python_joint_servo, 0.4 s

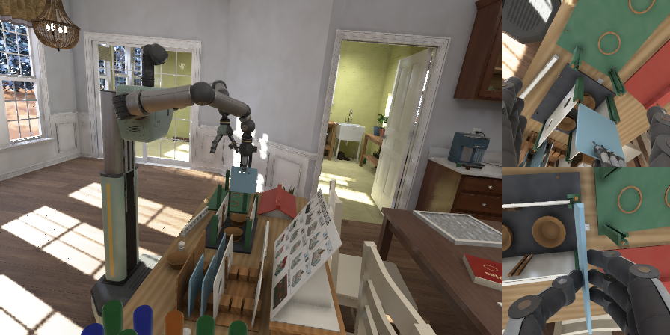R joints 107 7 -115 76 -64 23 71, 595 6 301, 0 11 -99, -1 99 11, 0, tips 0 -10 144, 23 8 147, 0 8 146, -23 7 146. L joints 117 42 -108 126 -70 12 25, 454 140 361, 9 -13 -99, 86 51 1, 126, tips 0 76 145, 23 -74 147, 0 -74 147, -23 -74 147. Torso joints 797. Base. Camera 752 -1429 709, -8 96 -27, 99 11 9
right.servo_j([1.861, 0.115, -2.009, 1.327, -1.126, 0.407, 1.245])
right.gripper.move(0.000)
right.move_thumb(0.000, -0.010, 0.144)
right.move_index(0.023, 0.008, 0.147)
right.move_middle(0.000, 0.008, 0.146)
right.move_ring(-0.023, 0.007, 0.146)
left.servo_j([2.040, 0.729, -1.883, 2.191, -1.228, 0.210, 0.440])
left.gripper.move(0.126)
left.move_thumb(0.000, 0.076, 0.145)
left.move_index(0.023, -0.074, 0.147)
left.move_middle(0.000, -0.074, 0.147)
left.move_ring(-0.023, -0.074, 0.147)
torso.move(0.797)
base.move(0.000, 0.000, 0.000)

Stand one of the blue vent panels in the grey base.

right.servo_j([1.841, 0.115, -2.014, 1.324, -1.115, 0.391, 1.244])
right.move_thumb(0.000, 0.015, 0.130)
right.move_index(0.023, -0.006, 0.140)
right.move_middle(0.000, -0.005, 0.140)
right.move_ring(-0.023, -0.007, 0.140)
left.move_index(0.023, -0.073, 0.147)
left.move_ring(-0.023, -0.073, 0.147)
